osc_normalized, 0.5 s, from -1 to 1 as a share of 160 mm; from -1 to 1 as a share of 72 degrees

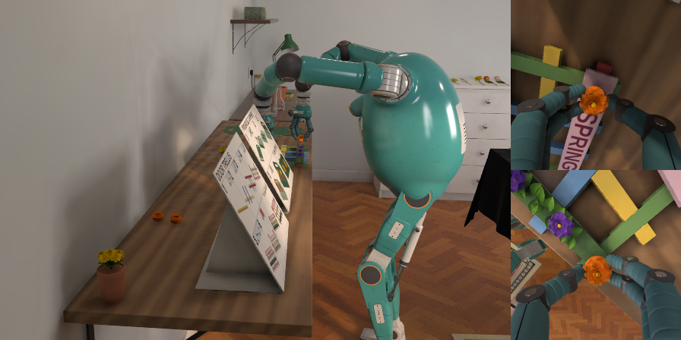R 434 -160 58, 0 -1 -100, 91 -42 1, 21, tips 0 -19 145, 12 20 146, -12 19 146. L 509 140 59, 2 -6 -100, 87 50 -1, 21, tips 0 19 145, 12 -19 146, -12 -19 146. Base. Camera -226 2183 582, 34 -90 -27, -94 -35 1

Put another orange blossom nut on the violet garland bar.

[0.001, 0.005, -0.056, 0.000, -0.007, 0.000, 0.90, 0.000, 0.000, 0.000, 0.000, 0.000, 0.000, 0.000, 0.000, 0.000, 0.012, 0.018, -0.055, 0.006, 0.000, 0.000, 0.90, 0.000, 0.000, 0.000, 0.000, 0.000, 0.000, 0.000, 0.000, 0.000, 0.000, 0.000, 0.000]
